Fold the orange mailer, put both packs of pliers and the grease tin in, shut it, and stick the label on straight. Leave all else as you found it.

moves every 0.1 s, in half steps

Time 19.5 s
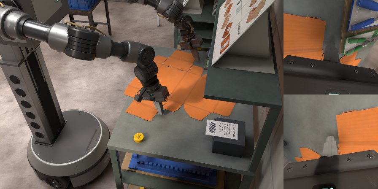C542 R518720462527595485417531547000e452621451 L571720556538590478578456456000e487636590

R499516501 L500516500
R500510500 L501510499
R500506500 L501506499
hold
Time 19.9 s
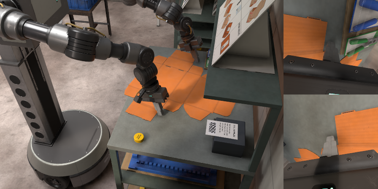C542 R518721463528595485417531547000e452623451 L571721556538590478578456455000e486639589

hold
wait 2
L500504500
R499504501
R494504503 L496504502
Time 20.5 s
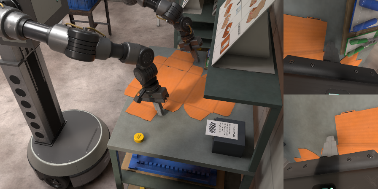C542 R518721463528595485417532547000e452623451 L571721556538590478578456455000e486638589

R487504505 L489504506
R478504509 L479504508
R463504507 L462504509
R449504505 L445504506500498503500
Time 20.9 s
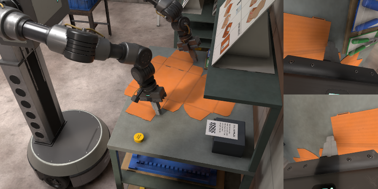C542 R514721464528595485418532547000e450622448 L568721557539589478578455456000e490633599

R441504500500496503500 L425504507500496503500
R439504498500492503500 L414502511501494501500
R447504495500488503500e480488465 L409502516501490501500
R460504496500484503500 L407504521499486501500
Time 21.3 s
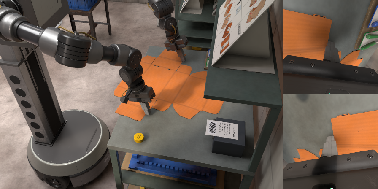C542 R503721464529595486415532542000e446620440 L551721559540589481580455460000e492627617

R474504495500482503500 L417504525500484503500
R487504496500484503500 L425506526500482503500
R496504499500484503500 L436508522501484501500
R500504497500484503500 L446508521503486503500
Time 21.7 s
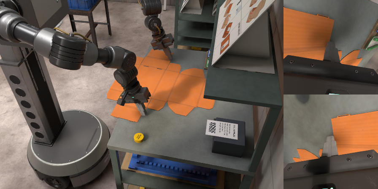C542 R500721463530595490410531531000e443619436 L535720564543589485584454471000e492626626

R503504497499486501500 L457508517502488504500
R504504498500490500500 L467508513500490503500
R504504498500494500500 L478508509500494503500
L487508505502496504500
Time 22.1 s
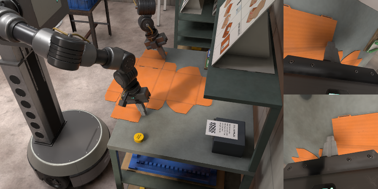C542 R500721464530595492408531524000e442619435 L528720566544589488586455477000e492627628

hold
hold
L499506501501500501500
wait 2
L501502501
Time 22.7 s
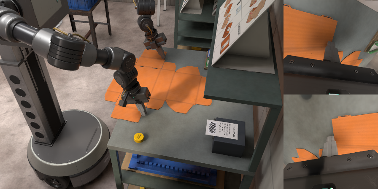C542 R500721464530595492408531524000e443619435 L527721567543590489587455478000e492627628

L503498500
L508492497502500504500e502486491
L514488497502502507500e502484489
L521492495505504513500e503484481
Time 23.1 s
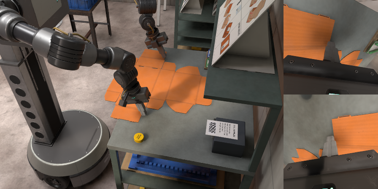C542 R500721464530595492408531524000e443619435 L529719567540591489588458477000e492625627

L524500495505506518500
L520506494504504517500
L511512497502502510500
L504514498502502504500
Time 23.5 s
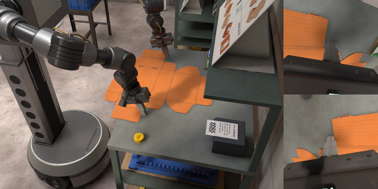C542 R500721464530595492408531524000e443619435 L532720566530595491591469473000e493624622

L500512500
L493508502
L486504503
L480502506500496500500
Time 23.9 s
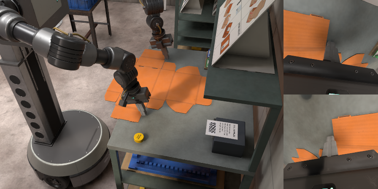C542 R500721464530595492408531524000e443619435 L531721566530595491591469472000e492625622

L479502508500494500500
L482502505
L486502503500498500500
hold
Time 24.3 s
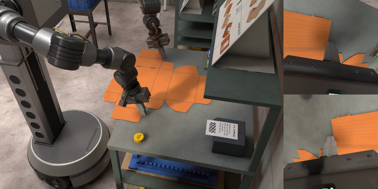C542 R500721464530595492408531524000e443619435 L527721567530595492592468475000e492625625

hold
hold
R507502498 L501496499
R508500497 L504490496
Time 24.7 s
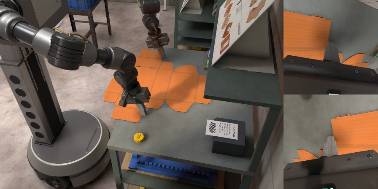C542 R500721463530595492408531524000e443619435 L527721567530595492592469475000e492625625

R511494497 L502482486500498503500
R510492498500500500500 L493480472497500506500
R510490501502500504500 L472484445493502513500
R507492507502500510500 L453492421491502519500e502498450
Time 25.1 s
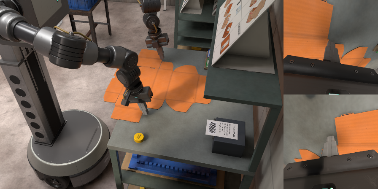C542 R502720463528596493407528524000e443618436 L523717558523597489594474476000e493624621

R507494510504500517500 L445496406491502522500
R506498514505500521500 L445496406491502522500
R505498515507500522500 L444498405491502522500
R504498517507500522500 L445498406489502520500
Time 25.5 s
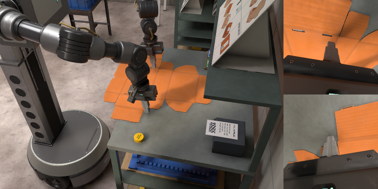C542 R503719466512599497404513525000e448618443 L511717538508598482596488476000e492625607

R505498515505500521500 L447498410489502520500
R505502513504500520500 L450500419491502519500e489510438
R503506511502500513500 L462506435492502514500
R502508507500500506500 L474514457493502510500
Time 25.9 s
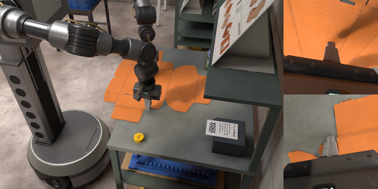C542 R504720469501600500403501525000e452619452 L502718522495597476597498475000e490628595

R500510503500500503500 L485520478
R500510503 L494520492
R501510501 L500520500500500500500
R501506501 L500520500
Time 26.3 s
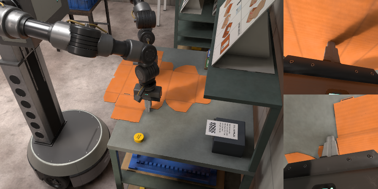C542 R504722469500600500403500525000e453621454 L501721520494597475597500474000e489631592

L500522500
R503502503 L500528500
R506504508 L500530500
R508504515
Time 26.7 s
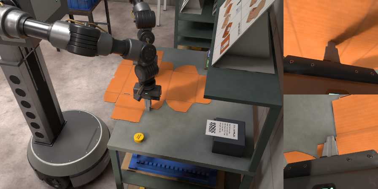C542 R504722471500600499403500525000e453622455 L501721520494597475597499475000e488632592

R509504517
R511504521
hold
R509502519
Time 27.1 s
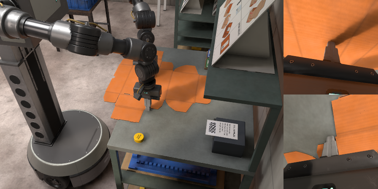C542 R504722471500600498403500526000e454622457 L501721520495597475597499475000e489632592

R511500521 L500530500
R511496521
R506504500500500500500 L506504500500500500510 B500500500
R503506497 L506504500500500500505
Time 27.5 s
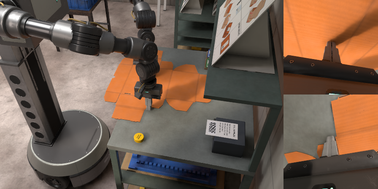C542 R505722471499600497403500526000e454622457 L501721520494597476597499475008e489631592

hold
hold
L499504499
R499500499
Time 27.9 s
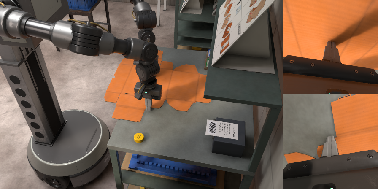C542 R505722471500600498403500526000e454622457 L502721520494597476597499475000e489631592

L499506499
L498508496
R501502501 L497512497
L497516497
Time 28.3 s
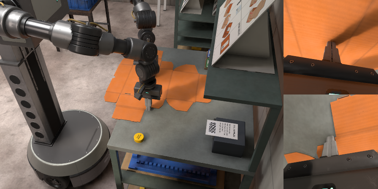C542 R504722471500600498403500526000e454622456 L502721520495597476597499475000e488631591

L497522497
L496524496
L497526494
hold
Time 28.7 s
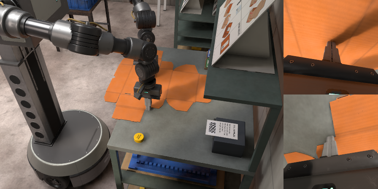C542 R504722471500600497403501526000e454622456 L502721520495597476597499475000e488632591

hold
R506504497
R508504497501498501500
R510506498504496501500
R510506498
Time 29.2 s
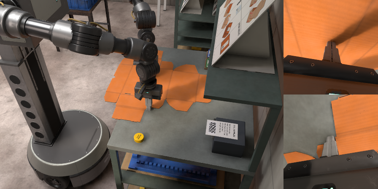C542 R505722471500600499403500525000e454622457 L502721520495597476597499475000e488632591

R512504505503498500500
R510504512
R511504518
R511504518
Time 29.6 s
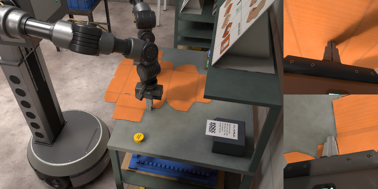C542 R505722471499600498403500524000e454623458 L502721520495597477597499475000e488631591

R511504518 L495526493
R512502519
R512498519 L497526494
R506504500500500500500 L506504500500500500500 B500500500
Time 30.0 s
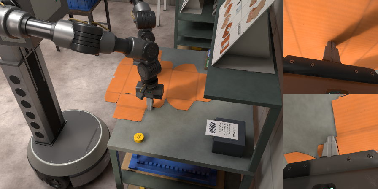C542 R506722472499600498403500524000e455623460 L501721520495597477597499475000e488631591

hold
hold
L500504500
hold
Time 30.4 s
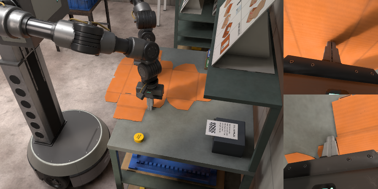C542 R506722472499600498403500524000e455623459 L502721520495597477597499475000e488631591

hold
L501502499
L503498500
L513494498
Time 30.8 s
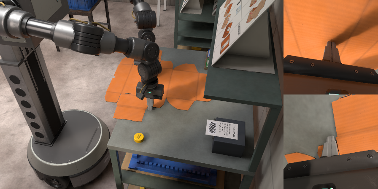C542 R506722472499600498403500524000e455623459 L502721520495597477597499475000e488631591

L527490495497498497500
L548492492495498493500
L570498491494496489500
L566504490494496489500
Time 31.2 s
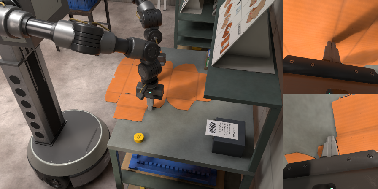C542 R506722472499600498403500524000e455623459 L514719519501596473597493477000e488630589

L544510494
R500504497500500500500 L520514494498498496500
R500504497500498500500 L504514496
R500504500503498500500 L500516497
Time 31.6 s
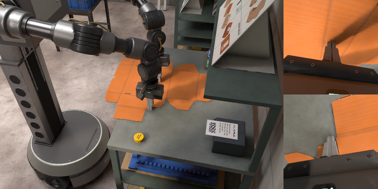C542 R506722472499600499403500524000e455623459 L518721518504596472597490478000e487632587

R501504501503496500500 L500520497
R504504504 L501522496
R506504508
R507504510
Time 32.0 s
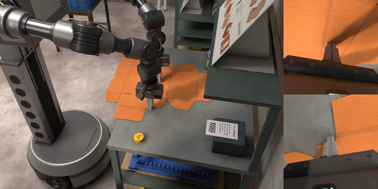C542 R506722472500600499403500522000e455623459 L518721518504596473597490479000e487632586

R508504512
R508504515
R509504517 L500522494
R508504518
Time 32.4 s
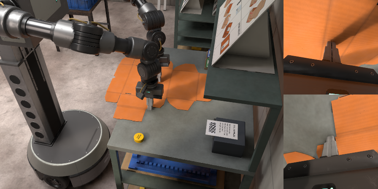C542 R506722472499600498403500523000e455623460 L518721518504596473597490479000e487632586

hold
hold
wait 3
R509504517 L498524496
L497526494
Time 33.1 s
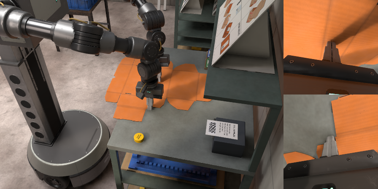C542 R506722472499600497403500523000e455623460 L518721518505596473597489479000e487632586

hold
R509502517 L496526496
R509500517
R509496517
R509492517
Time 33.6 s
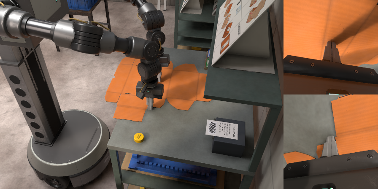C542 R506722472499600497403500523000e455623460 L518721518505596473597489479000e487632587

R511488518
R509484519
R511478524
R511472529
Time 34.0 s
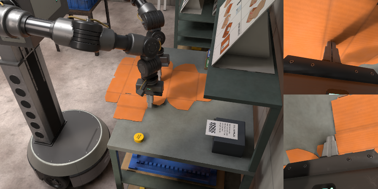C542 R506718473499600497403500523000e455620460 L518721518505596473597489479000e487632587

R516470545
R519474561
R521484574507500498500
R523494578510500498500
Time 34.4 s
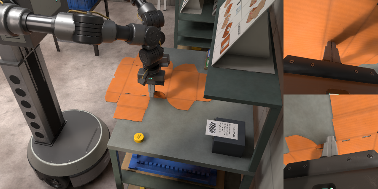C542 R509711484500600500402500522000e457617465 L518721518505596473597489479000e487632587

R521506571515500498500
R519516561522500496500
R513528545524500495500 L496528496
R511536532521500495500
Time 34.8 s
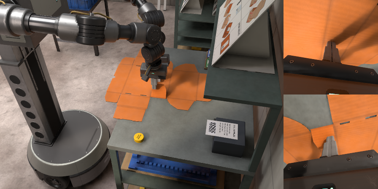C542 R512714498503599513402500522000e457621468 L518721518505596472597489479000e487632587

R508534521517500496500
R508528512513500498500 L496528496
R506520505508500500500
R506514503504500498500
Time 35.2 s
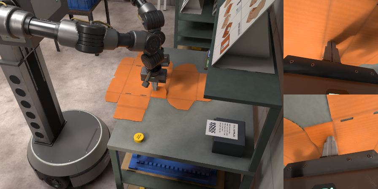C542 R513719501504597523402499522000e456626466 L518721518505596473597489479000e487632587

hold
hold
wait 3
R506508497
R507508495
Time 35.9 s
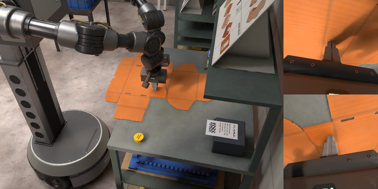C542 R513720501505597523402500522000e456627466 L518721518505596473597489479000e487632586

hold
R507510495
hold
hold
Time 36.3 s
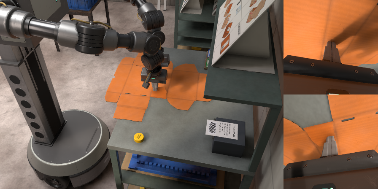C542 R513720501505597523402500522000e456627466 L518721518505596473597489479000e487632586

R487498499499500499500e492486473
R465488503497500494500e485476443
R438480511495500487500e477474422
R417480516494500483500 L496526496
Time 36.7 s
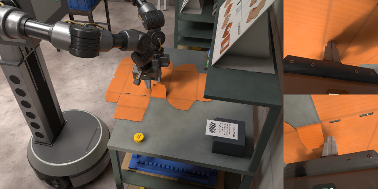C542 R503716503512597520403507522000e453623456 L518721518505596473597489479000e487632587

R406490522492500482500 L496520496
R402502527492500482500 L496512496
R401508528495500482500e486506476 L491502498
R399508527495500482500 L482492499499502504500
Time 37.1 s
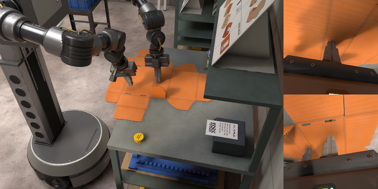C542 R482716508526595515405523522000e449623445 L517720518504596473597490478000e487632587

R398506528492500482500 L456488509500500508500
R396506530492500482500 L436490517502500513500
R402510529492500482500 L433498520502500513500e510496525
R413516526494500483500 L444506516503500511500e504502520
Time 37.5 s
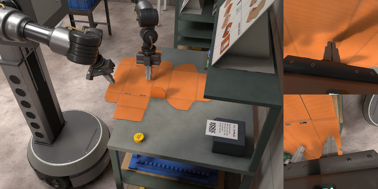C542 R460718514540591510409537521000e452627453 L504719521496597474598498478000e489631593

R443528518495500487500 L466512510502500507500e500510511
R472542510495500493500 L486518503
R497552500 L494520503
R513550495 L497522503
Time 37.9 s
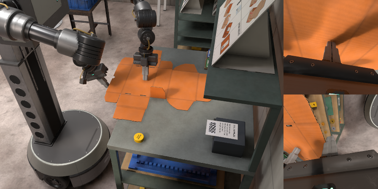C542 R455726516544590507411542520000e454636462 L501721522495596474598499478000e489632594

R519526491 L497526503
R518502492e495496482 L496528504
R513482495e504478496
R510468498e511466502
